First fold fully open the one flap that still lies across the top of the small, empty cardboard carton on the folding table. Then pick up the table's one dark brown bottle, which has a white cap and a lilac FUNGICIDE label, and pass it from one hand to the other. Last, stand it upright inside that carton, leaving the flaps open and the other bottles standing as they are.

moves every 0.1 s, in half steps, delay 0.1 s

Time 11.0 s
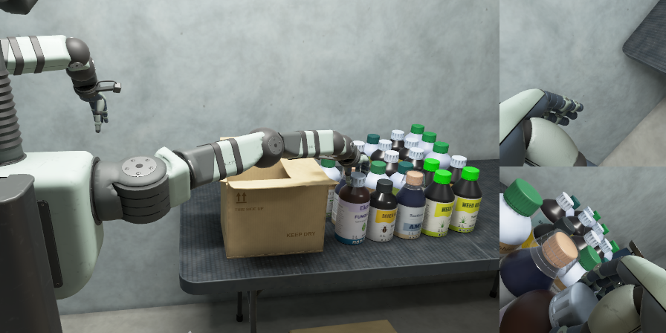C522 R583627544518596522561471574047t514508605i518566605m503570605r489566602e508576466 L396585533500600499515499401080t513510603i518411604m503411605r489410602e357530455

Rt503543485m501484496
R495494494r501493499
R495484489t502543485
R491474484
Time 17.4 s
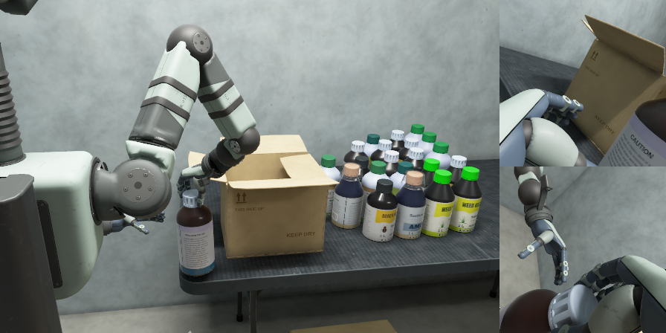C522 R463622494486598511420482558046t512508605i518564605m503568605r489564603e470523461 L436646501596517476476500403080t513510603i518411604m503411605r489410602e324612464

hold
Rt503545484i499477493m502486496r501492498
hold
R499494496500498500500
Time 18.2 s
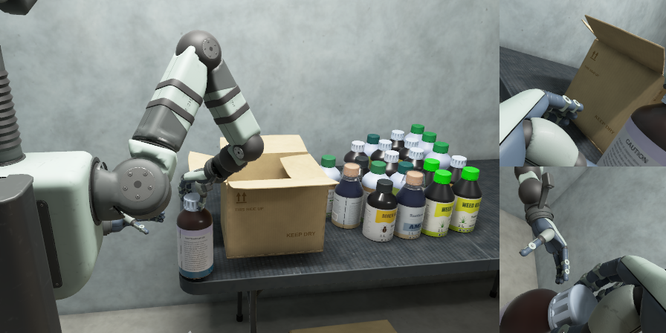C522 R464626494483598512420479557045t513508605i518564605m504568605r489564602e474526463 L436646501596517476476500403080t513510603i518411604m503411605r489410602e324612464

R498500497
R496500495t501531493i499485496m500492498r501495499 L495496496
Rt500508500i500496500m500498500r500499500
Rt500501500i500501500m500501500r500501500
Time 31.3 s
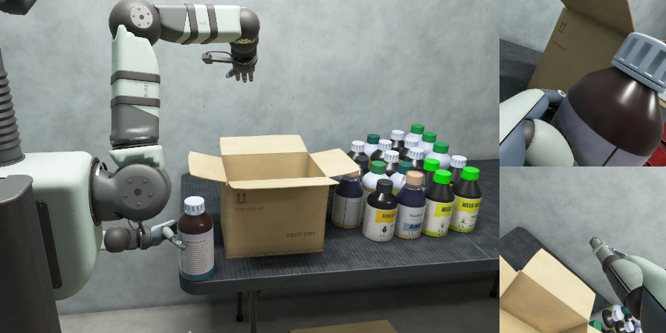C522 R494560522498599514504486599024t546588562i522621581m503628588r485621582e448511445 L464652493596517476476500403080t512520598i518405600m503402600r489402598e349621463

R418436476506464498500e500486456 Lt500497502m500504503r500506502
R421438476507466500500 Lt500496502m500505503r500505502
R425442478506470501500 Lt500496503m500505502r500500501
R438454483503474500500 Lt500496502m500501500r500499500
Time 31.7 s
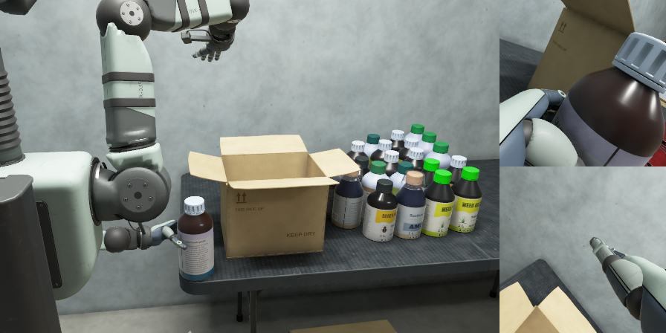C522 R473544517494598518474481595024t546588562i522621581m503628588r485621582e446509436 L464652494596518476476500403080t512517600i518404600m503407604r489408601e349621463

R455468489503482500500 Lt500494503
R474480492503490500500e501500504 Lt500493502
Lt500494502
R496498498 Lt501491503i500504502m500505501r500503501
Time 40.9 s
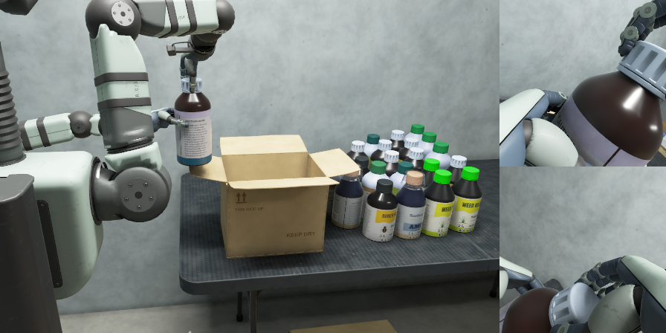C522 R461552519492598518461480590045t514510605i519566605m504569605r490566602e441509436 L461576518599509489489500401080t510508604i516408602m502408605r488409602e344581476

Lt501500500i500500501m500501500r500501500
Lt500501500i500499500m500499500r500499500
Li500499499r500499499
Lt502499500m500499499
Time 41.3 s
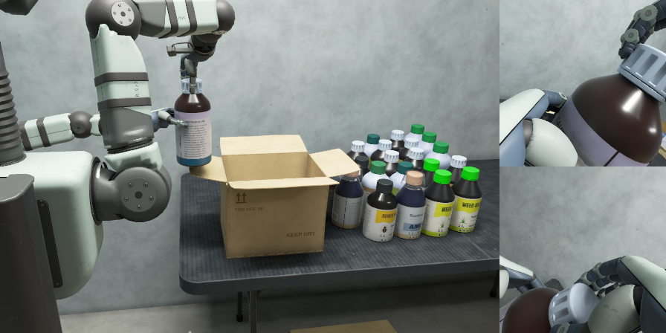C522 R461553519492598518461480590045t514510605i519566605m504569605r490565602e441509437 L461576519599508489489500401080t508511603i516407602m501407604r487408602e344581476

R496490495 Lt502499501i500499499m500499499r500499499
Lt502503499i500495496m501495496r501495497
Lt503511495i501490494m502492494r502492495
Lt502513492i501487491m502491493r502492494
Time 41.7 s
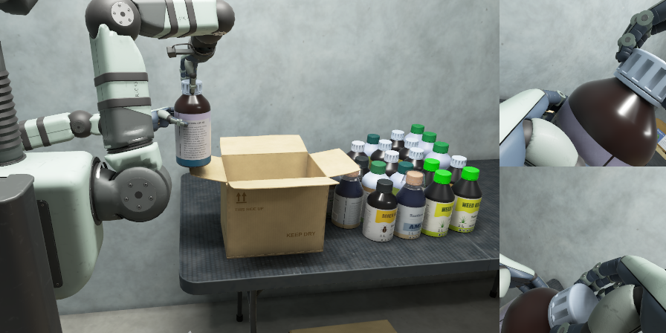C522 R461553519492598518461480590045t514509605i519565605m504569605r490565602e441509437 L461576519599508489489499401080t510512603i516405600m501405603r487406600e344581476

Lt500511493i502489492m501493495r501493495
Lt498505496i501494496m501497498
Lt501502498i501498499
L483498497t501505496i500498499m500496497r500494496
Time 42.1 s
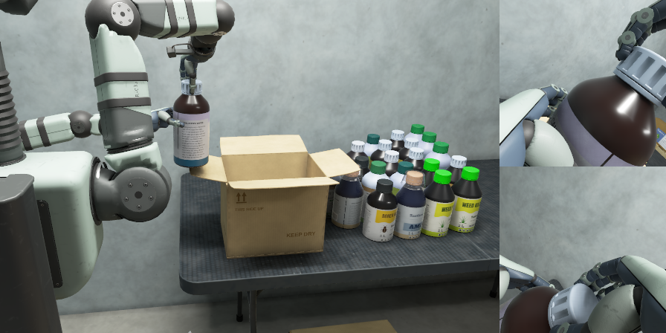C522 R461553519491598519461480590045t514510605i519565605m504569605r490565602e441509437 L461576518599508489489499401080t511524595i517392591m503396596r489397594e344581476

L460498499t502507494m500493495r500493494
L432498502t501505495m500494495e446512494
L411498500
R507490500500504500500 L401498493
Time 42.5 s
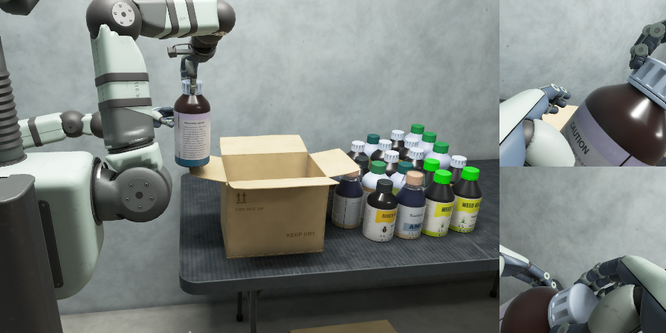C522 R461553519491598519461479590045t514509605i519565605m504569605r490565602e441510437 L454576519599508489489499401080t513530590i517390590m503390592r489390589e337582475

R531488509500514500500 L400496481
R559488519500524500500t502544484i498475493r501493498 L408498473
R578488525500532500500 L419498470e424512467
R586488529499534498500e524504532 L434498471
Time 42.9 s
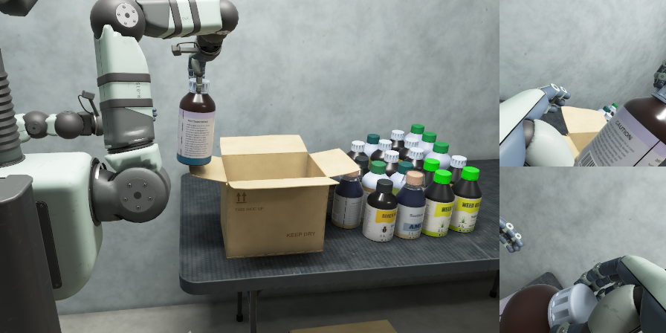C522 R467552522493598519470480593045t514509605i519565605m504569605r490565602e444510439 L432576517599508489489499401080t513531589i517390590m503389591r489389588e318583470

R587486531499536498500 L454500477
R584488530499536498500 L472500486
R582484532500536497500 L487496492
R582484532500536497500
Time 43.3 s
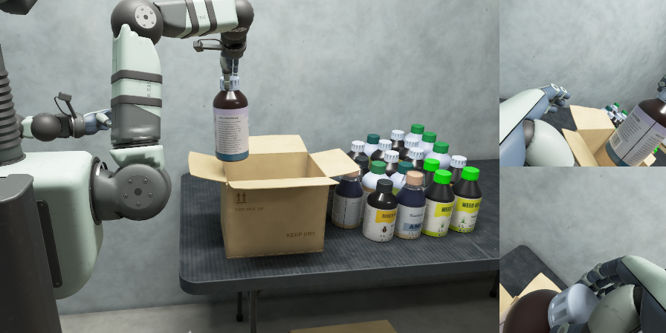C522 R485552529497598519493481598045t514509605i518565605m503568605r490565602e450511445 L422576513599508489489499401080t513531589i517390590m503389591r489389588e308584464

R581476530500536500500 L496498495
R581484530500536500500
R580502528499536498500
R561532522500528497500
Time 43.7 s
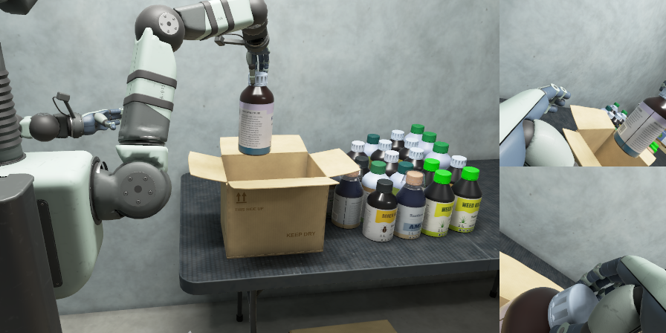C522 R506550538503598518523482596045t514509605i518565605m503568605r490565602e459515452 L422576513599508489489499401080t513531589i517390590m503389591r489389588e307584464

R534562512500516497500
R510584503500508497500
R498592497
R494594495e483530542
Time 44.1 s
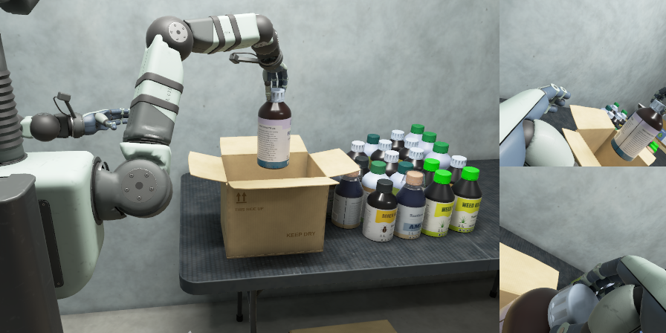C522 R517565543506598517537482591045t514509605i518565605m503568605r490565602e459520460 L422576513599509489489499401080t513531589i517390590m503389591r489389588e307584464

R495594494
R498594494500500500500
R498592497
R496592495
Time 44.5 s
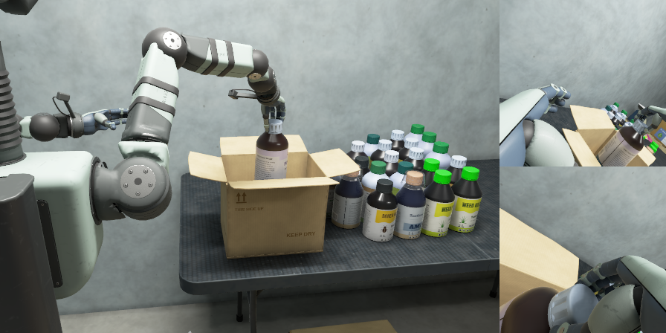C522 R517588543506598517537482591045t514509605i518565605m503568605r490565602e456526468 L422576513599508489489499401080t513531589i517390590m503389591r489389588e307584464

R496592495
R495582496
R495568496
R496548495
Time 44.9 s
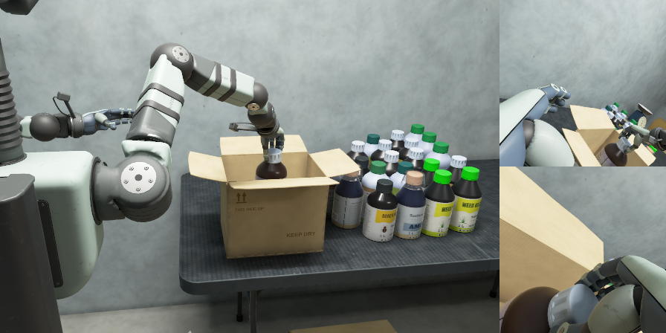C522 R517608543506598516537483591045t514509605i518565605m503568605r490565602e458534475 L422576512599508489489499401080t513531589i517390590m503389591r489389588e307584464

R496530495
R496516495e499524516
R496514495e499522516
R496514495e504518512
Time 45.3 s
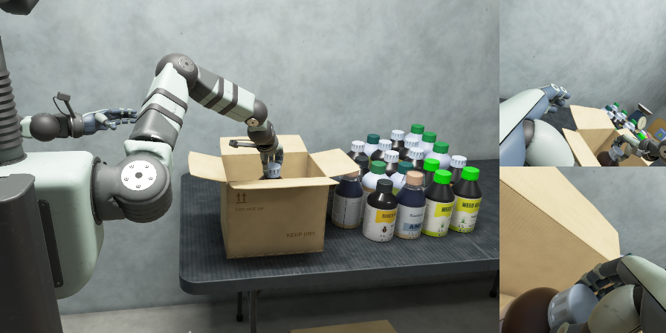C522 R517621543506598517537482591045t514509605i518565605m503568605r490565602e459540479 L422576512599508489489499401080t513531589i517390590m503389591r489389588e307584464

R496514495t501544483i499476493r501494499e504516509
R496508495e505512506
Re502506503
R498494494
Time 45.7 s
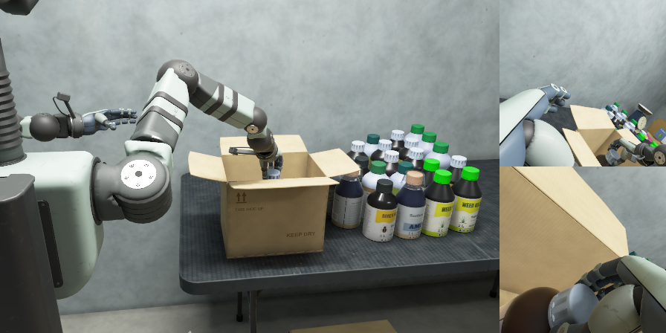C522 R516626543506598517537482591045t514509605i518565605m503568605r490565602e460542481 L422576513599508489489499401080t513531589i517390590m503389591r489389588e307584464

hold
hold
hold
hold
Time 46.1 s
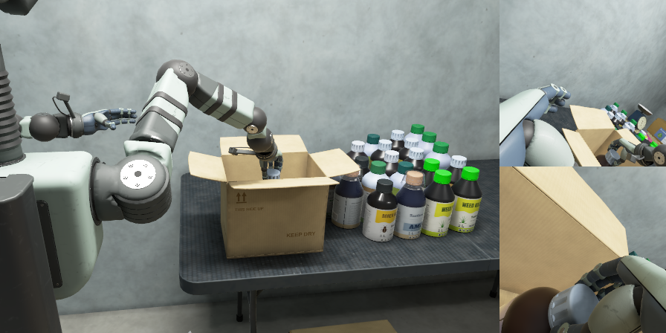C522 R516626543506598517537482591045t513509605i518565605m503568605r490565602e459543481 L422576512599508489489499401080t513531589i517390590m503389591r489389588e307584464

L498500497
hold
hold
hold
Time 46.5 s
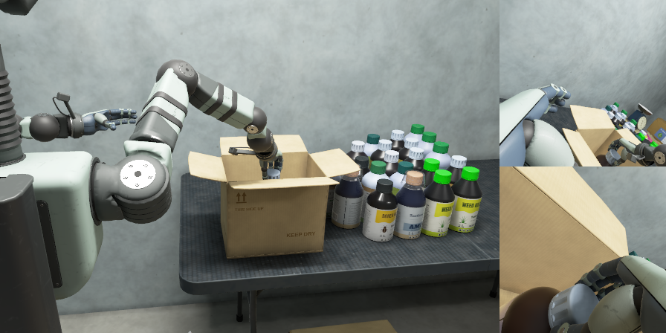C522 R516626543506598517537482591045t513509605i518565605m503568605r490565602e460543481 L422576512599508489489499401080t513531589i517390590m503389591r489389588e307585464

R499500496t499524496i499488498m500493499r501497500
Rt500499500i500499500m500499500r500499500
Ri500501500m500501500r500501500
hold
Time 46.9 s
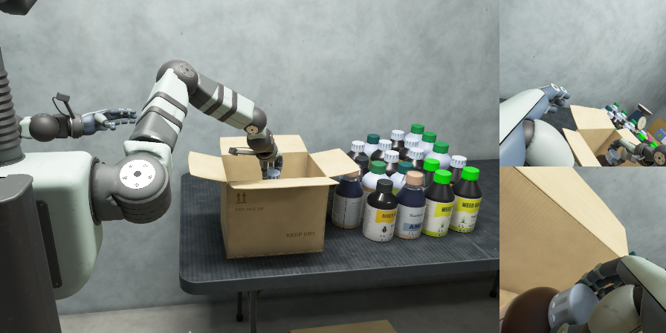C522 R516626543506598517537482591047t513508605i517566605m503569605r490565602e460543481 L421576512599508489489499401080t513531589i517390590m503389591r489389588e307585464

Rt500501500i500501500m500501500r500502500
R498500497t499500500i500501500m500501500
Rt499497499i500504500m500505500r500505500
Rt499493499i500508500m500509500r500508500
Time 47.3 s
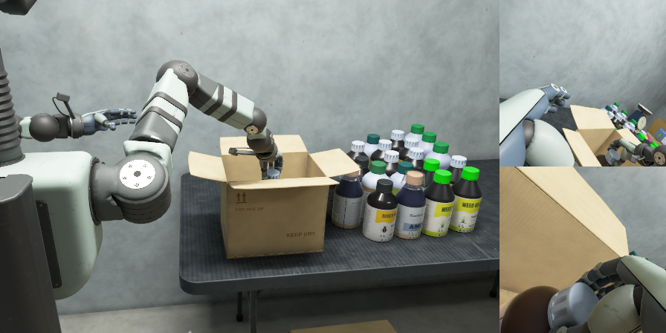C522 R516626543506598517537482591050t514506605i518568605m503570605r490567602e460543481 L421576512599508489489499401080t513531589i517390590m503389591r489389588e307585464

Ri499512500m500510500r500511500
Rt499495500m500509500r500510500
Ri500504500m500504500r500505500
Rt500500501i500499500m500501500 L499498498
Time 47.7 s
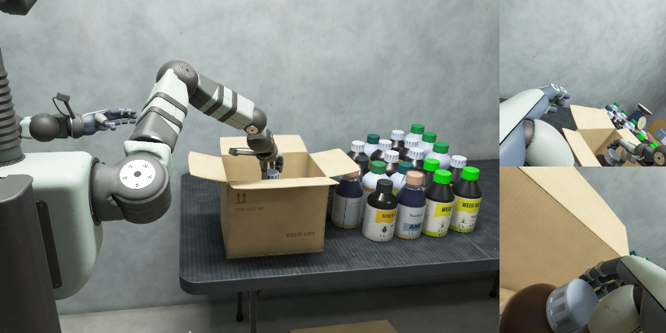C522 R516626543506598517537482591068t513500604i517580606m503581605r490578602e460543481 L422576512599508489489499401080t513531589i517390590m503389591r489389588e307585464

R499486498t500497501i500502500m500503500r500503500
R499468498t500494500i500506500m500506500r500507500
R498450497t500491499i500508499m500507500r500507500
R498436497i500506499r500506500
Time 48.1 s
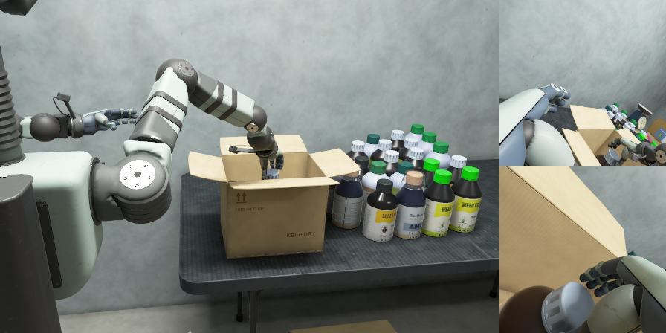C522 R516623543506598517537482591075t512496605i517583606m503585606r490582602e459541480 L422576513599508489489499401080t513531589i517390590m503389591r489389588e308585464

R495424494r500505500
R495412489 L498498497
R488410477
R481414460
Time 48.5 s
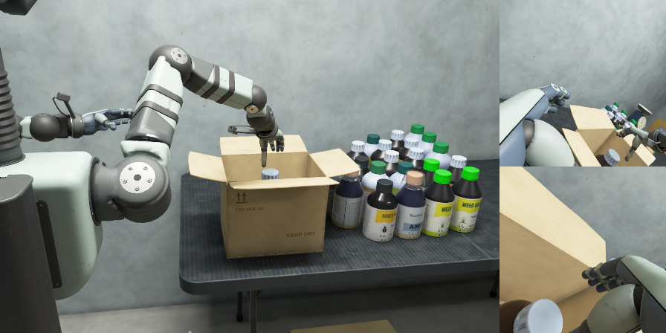C522 R516607542506598517537482591080t512490603i517588605m503589606r490590602e457533474 L422576512599508489489499401080t513531589i517390590m503389591r489389588e308585464

R479424451
R479436451
R482452459
R487466472
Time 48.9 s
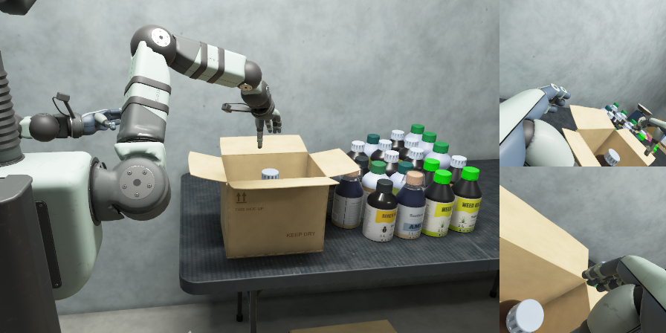C522 R512591533507598517537482591080t512490603i517588605m503589606r490590602e451523464 L422576512599508489489499401080t513531589i517390590m503389591r489389588e308585464

R493480483
R497490492
hold
hold
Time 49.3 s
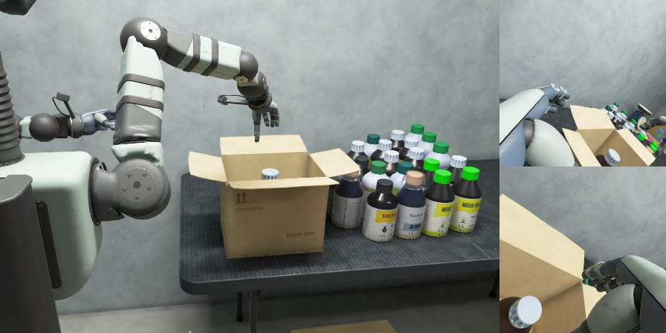C522 R510586529507598517537482591080t512490603i517588605m503589606r490590602e448520461 L422576512599508489489499401080t513531589i517390590m503389591r489389588e308585464

hold
hold
R502500499
hold
hold
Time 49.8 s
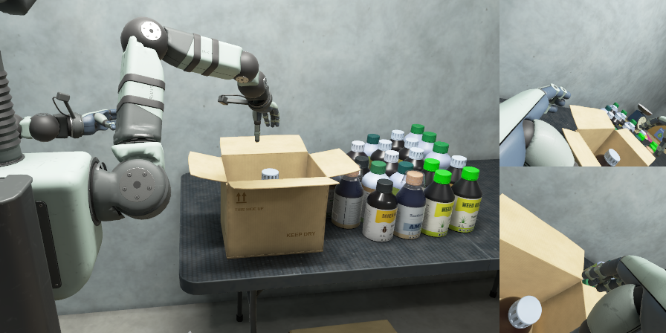C522 R511586529506598517537482591080t512490603i517588605m503589606r490590602e448520461 L422576512599508489489499401080t513531589i517390590m503389591r489389588e308585464

hold
hold
hold
hold
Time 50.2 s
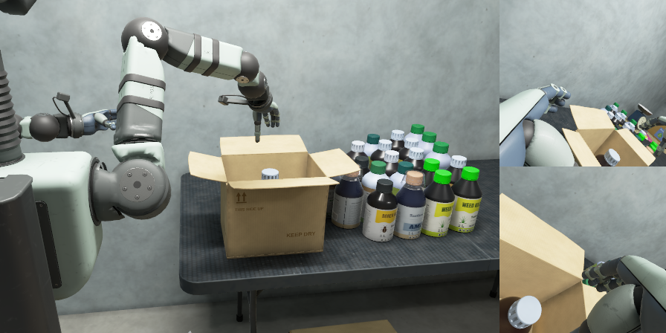C522 R511586529506598517537482591080t512490603i517588605m503589606r490590602e449520461 L422576512599508489489499401080t513531589i517390590m503389591r489389588e308585464

hold
hold
hold
